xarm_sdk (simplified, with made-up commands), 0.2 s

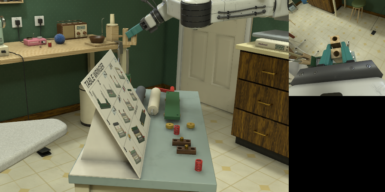R 942 116 278, 73 39 -56, 47 -88 0, 28. Base. Camera 76 1376 517, 50 -80 -32, -84 -53 2
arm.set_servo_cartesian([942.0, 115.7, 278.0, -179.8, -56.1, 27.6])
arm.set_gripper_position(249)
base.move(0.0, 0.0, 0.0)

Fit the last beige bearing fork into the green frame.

arm.set_servo_cartesian([967.6, 104.1, 276.6, -179.9, -56.2, 27.6])
arm.set_gripper_position(104)
